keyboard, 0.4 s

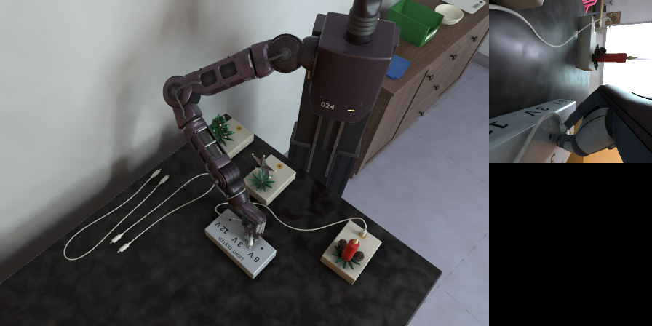R 20 1020 446, -14 72 -67, 98 0 -21, 2, tips 12 28 105, 13 49 106, 5 37 58, -8 34 52, -18 34 47. Base. Camera 2071, 0 82 57, 100 0 0

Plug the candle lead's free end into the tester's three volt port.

> f1 w2 k7 j2 x2
